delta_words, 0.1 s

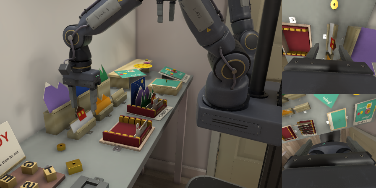R 109 52 1076, 0 100 0, 49 0 87, 110. L -186 307 713, 0 100 0, -94 0 35, 63. Camera 1203, 0 35 94, 100 -1 0

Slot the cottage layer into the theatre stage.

R right 0 tipaway 0 L down 15 near 1 tipaway 0 close 40
